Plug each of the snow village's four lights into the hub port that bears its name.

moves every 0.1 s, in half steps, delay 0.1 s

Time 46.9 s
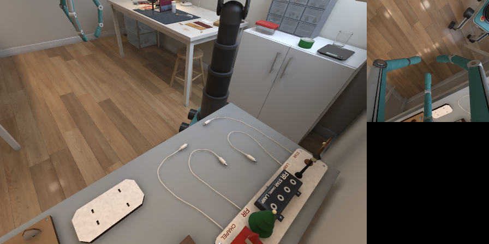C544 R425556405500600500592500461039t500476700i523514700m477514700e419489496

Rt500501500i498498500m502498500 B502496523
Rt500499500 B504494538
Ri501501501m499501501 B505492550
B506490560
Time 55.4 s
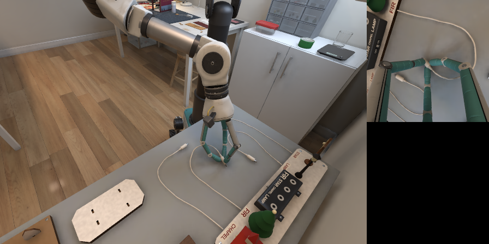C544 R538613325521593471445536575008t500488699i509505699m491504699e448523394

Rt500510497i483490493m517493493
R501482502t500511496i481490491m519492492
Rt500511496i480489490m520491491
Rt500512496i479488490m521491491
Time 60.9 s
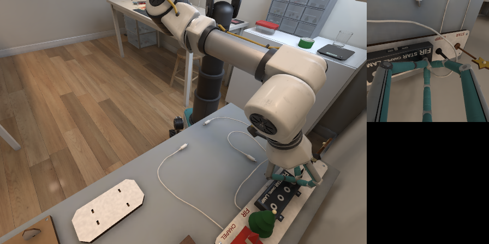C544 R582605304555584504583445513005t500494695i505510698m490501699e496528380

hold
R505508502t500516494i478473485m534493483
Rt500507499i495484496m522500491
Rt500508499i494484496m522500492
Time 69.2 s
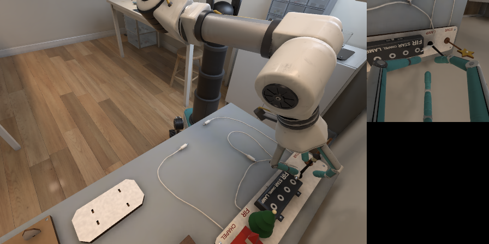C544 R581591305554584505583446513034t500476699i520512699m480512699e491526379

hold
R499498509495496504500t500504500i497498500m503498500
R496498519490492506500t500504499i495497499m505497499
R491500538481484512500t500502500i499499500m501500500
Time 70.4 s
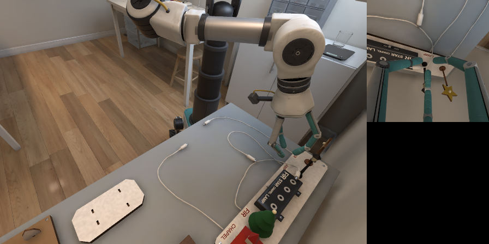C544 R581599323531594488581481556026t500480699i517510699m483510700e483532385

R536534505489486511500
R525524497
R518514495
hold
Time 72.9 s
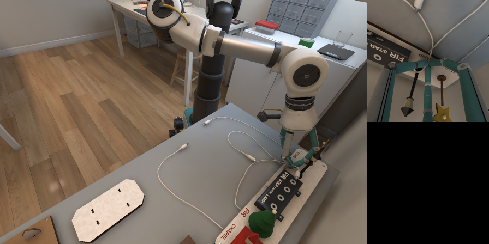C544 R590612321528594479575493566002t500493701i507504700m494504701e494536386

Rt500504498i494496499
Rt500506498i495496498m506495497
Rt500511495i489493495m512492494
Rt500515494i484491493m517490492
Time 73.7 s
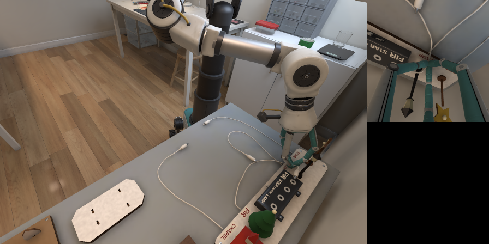C544 R590612321528594479575493566000t500496700i504504700m497505700e494536386

R488472518t500509497i491494496m509492495
R483464522t500508497i492495497m508493496
R475460525
R470454527
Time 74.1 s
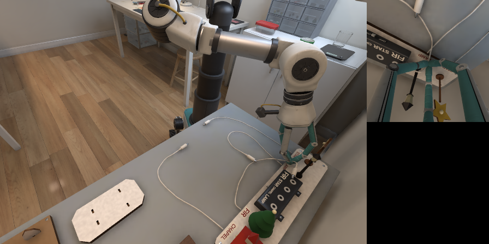C544 R588609323528594479575493566000t500496700i505504700m496505701e491536386

R468454528
R471458524
R478468519
R488478513500500500500
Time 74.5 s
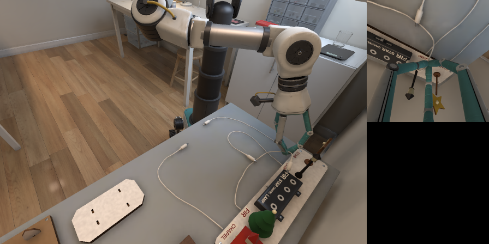C544 R583603326528594479575493565000t500495700i505504700m496505701e483535387

hold
R500494504
hold
hold
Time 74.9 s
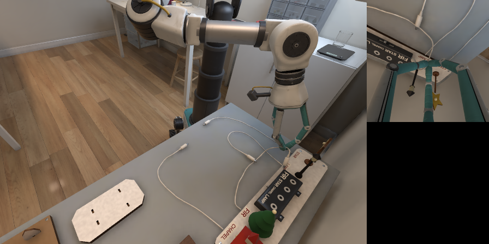C544 R582600328528594479575493565000t500495700i505504700m496505701e481534387

hold
hold
hold
hold
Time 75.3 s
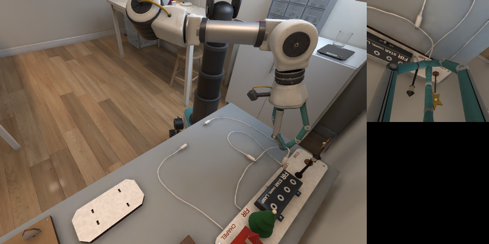C544 R582600328528594479575493565000t500495700i505504700m496505701e481534387

hold
hold
hold
hold
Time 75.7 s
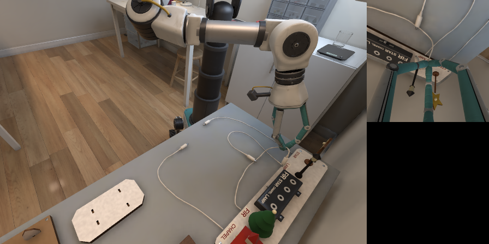C544 R582600328528594479575493565000t500495700i505504700m496505701e481534387

hold
R500492500
R499486498
R499474496
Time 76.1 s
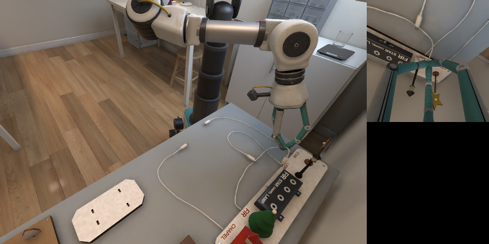C544 R582600328528594479575493565000t500495700i505504700m496505701e481534387

R497464493
R496454491
R495450487
R490450485
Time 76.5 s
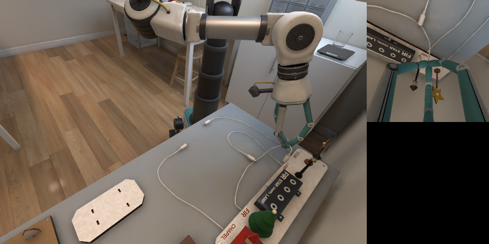C544 R581596327528594479575493565000t500495700i505504700m496505701e481533386

R484452481
R481456479
R479460478
R483468483
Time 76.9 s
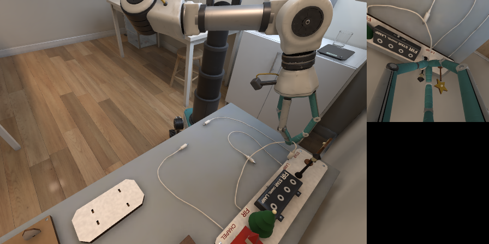C544 R579588324528594479575493565000t500495700i505504700m496505701e479529383

R487478488
hold
R497492499
hold
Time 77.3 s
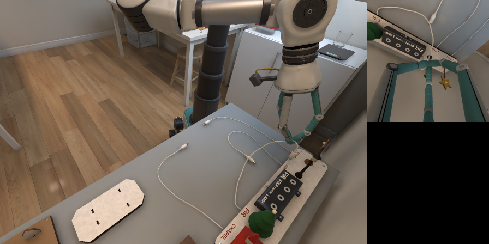C544 R576584321528594479575493565000t500495700i505504700m496505701e477527382

hold
hold
hold
R501498502
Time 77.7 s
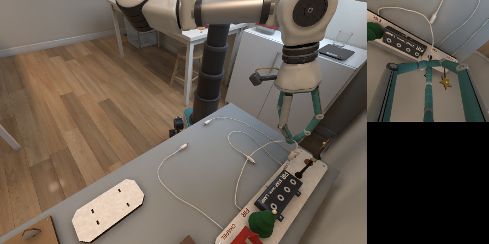C544 R576584321528594479575493565000t500495700i505504700m496505701e477527382

R494502502
R484506502
R465512503
R448520503
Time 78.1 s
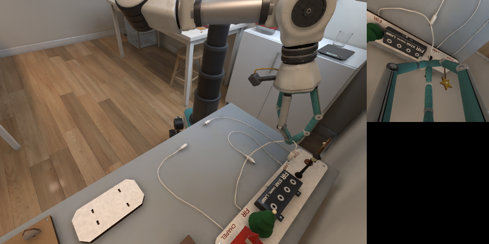C544 R575585321528594479575493565000t500495700i505504700m496505701e477527382

R433526505
R427532505501500502500
R428536509502500506500
R434542517504498511500
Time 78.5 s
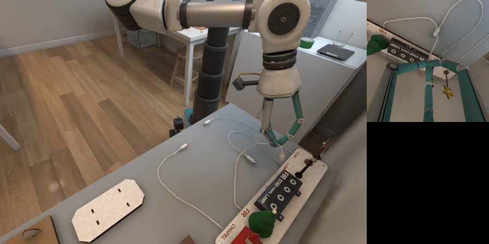C544 R566588321528594479575493565000t500495700i505504700m496505701e469527385

R438546522505498518500
R442548527505498519500
R447548529505498519500
R452546531507498517500
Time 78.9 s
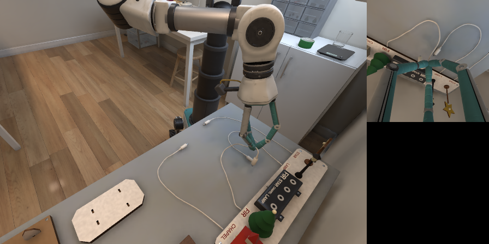C544 R555596323521596481575496566000t500495700i505504700m496505701e464528388

R455542534505498513500
R462538534
R465534537
R468532538
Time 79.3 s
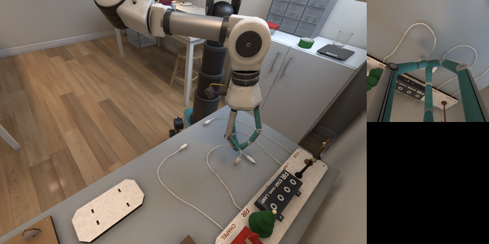C544 R547603328514598484575500567000t500495700i505504700m496505701e460529390

R469530536
R471528535
R473526534
R474522534
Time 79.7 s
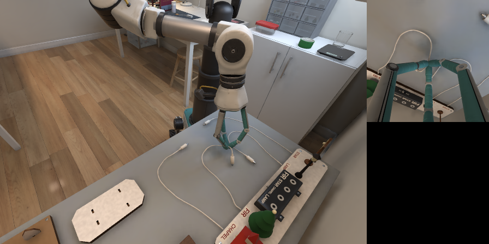C544 R542609334513598484574501567000t500495700i505504700m496505701e455530395

R475522535
R477518530
R482514526
R488508518i492495497
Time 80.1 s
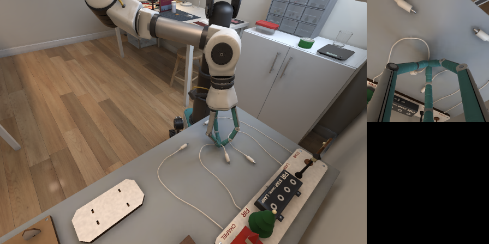C544 R537612339514598484574500567000t500495700i505504700m496505701e451530399

R492504512t500502498i498498498m502496497
Rt500490499i508504499m492502498
Rt500483499i514508499m485507499
Rt500483500i514508500m484508500
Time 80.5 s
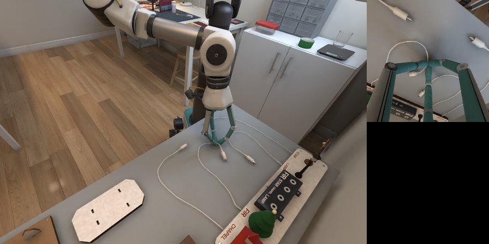C544 R535614341513598484574501567002t500492699i507504699m495504699e449530400

Rm490505501
Rt500498500m497501500
hold
hold
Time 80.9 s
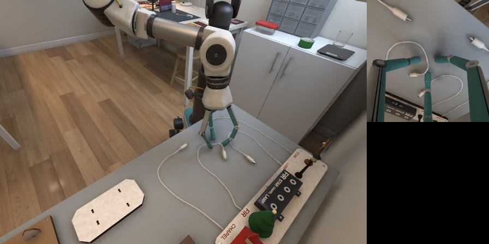C544 R535614341513598484574500567035t500476699i520512699m479512699e449530400

R503492503
R503484503
R503468501498498501500
R500456500499494503500
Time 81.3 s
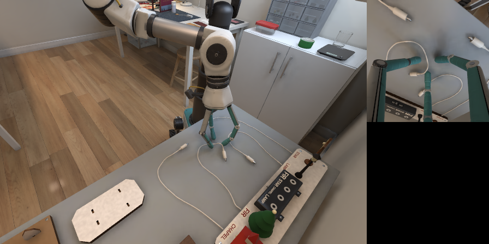C544 R536613341514598484574500567034t500477699i521512699m480511699e449530400

R503454497495482504500
R506460493490466508500
R508472488484446515500
R511484485479428519500
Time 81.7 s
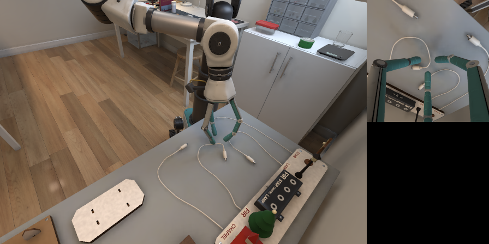C544 R536607340513598483569503572034t500477699i521512699m480511699e448528399

R512492482478416521500
R514498482476410522500
R514500480475408523500
R514500480475406523500
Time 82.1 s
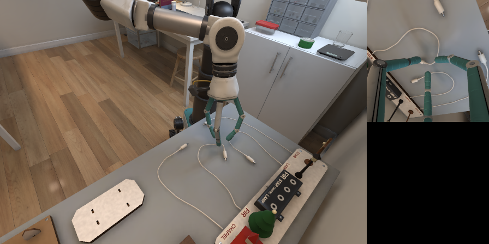C544 R537605337511597477533518593034t500477699i521512699m480511699e449524395

R512500480476408522500
R511498483478414519500
R508500486481432516500
R507500491485450512500
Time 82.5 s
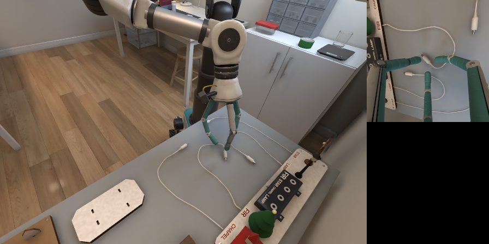C544 R539605333513595470482532593034t500477699i521512699m480511699e448520392

hold
R504498499497486503500
hold
hold
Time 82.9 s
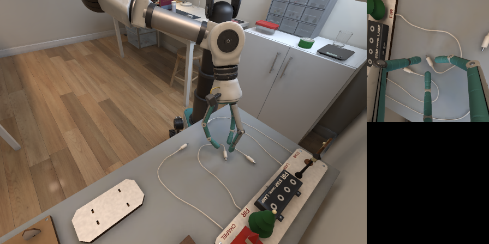C544 R540605331515593467461536585034t500477699i521512699m480511699e448519391

hold
hold
hold
hold
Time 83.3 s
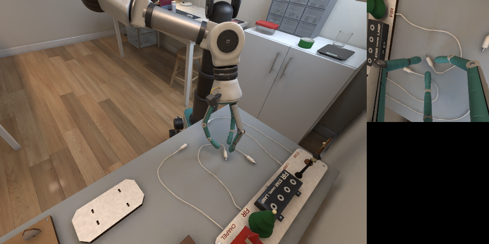C544 R540606331515593468460536585034t500477699i521512699m480511699e448519391

hold
hold
R504496505500506500500
R507498506500516500500
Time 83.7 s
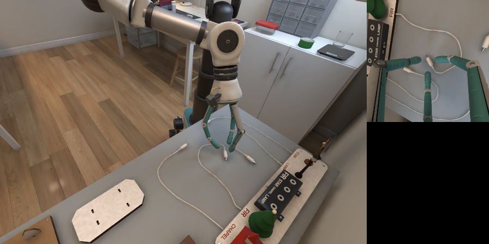C544 R540606331515593468461536585034t500477699i521512699m480511699e448519391

R511500511500532500500
R514504514500548500500
R517510515500558500500
R516512513498560501500
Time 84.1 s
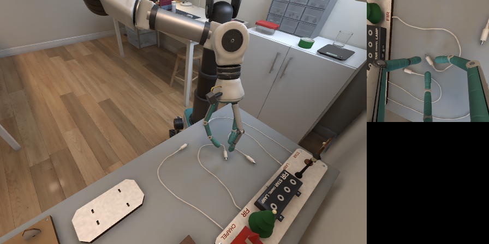C544 R541606332511594466472535589034t500477699i521512699m480511699e451521391

R513514510498548501500
R508510505498534501500
R503506503
hold
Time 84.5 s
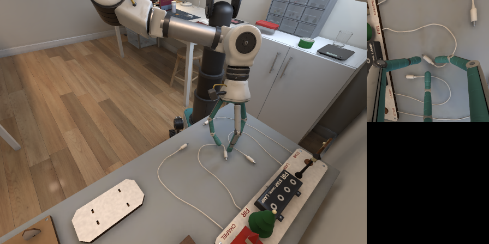C544 R542608334501593464498536593034t500477699i521512699m480511699e457527391

hold
hold
R503508501500506500500t500502500i499499500m502499500
R504516500500512500500t500504500i497498500m504498500
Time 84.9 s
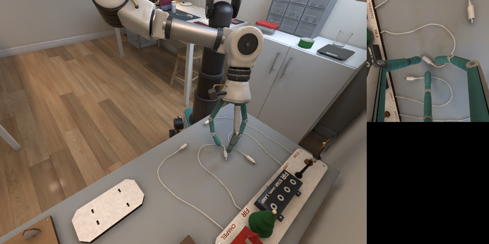C544 R542609334500593464502536593034t500477699i521512699m480511699e458528391

R504522500t500504500
R503522501t500504500i497498500m504498500
R501518502t500504500i497498500m503498500
R501516502i497498500
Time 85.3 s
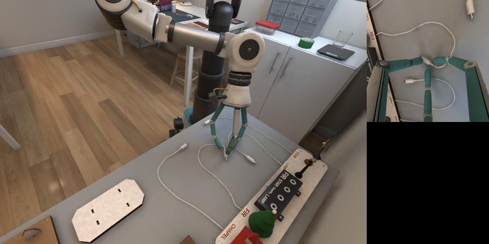C544 R542612333498593464506536593024t500482699i517510699m485509699e460530392

R501512502t500502499i497498499m504498499
R503510501t500509497i489494496m512493496
R502504499t500501500i499499500m501499500
R501502497t500505499i494496498m506497498
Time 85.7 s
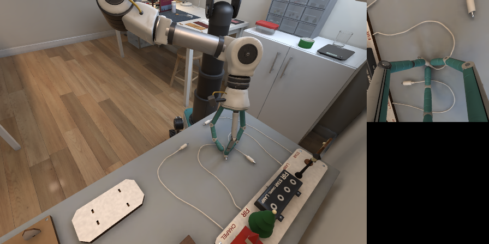C544 R542614333498593464507536593007t500488697i509505697m493504697e461531392

R500502494t500495503i505503503m493504503
R501502491t500494502
R499502492t500493503m493504502
R499502492t500495502m498501500
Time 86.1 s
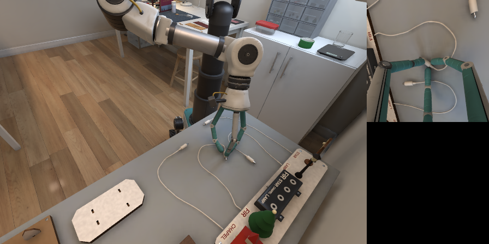C544 R542614332498593464507536593018t500484699i513507699m487507700e461531392

R500500494t500498501
hold
Rt500501500
Rt500502499i498499500m502499500
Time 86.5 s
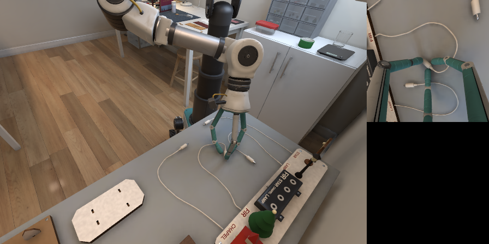C544 R542614331498593464506536593020t500481701i513508699m486508699e461530392

Rt500503499i496497500m504498500
Rm504498500
Ri496498500m504498500
Ri499500500m501500500
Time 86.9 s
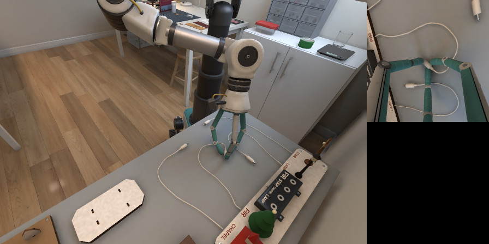C544 R542615331498593464506536593015t500483700i511506700m489506700e461530392

Rt500510497i489494496m510494496
Rt500518493i479489490m520489490
Rt500523491i472485486m527485486
R501498504t500520493i473485486
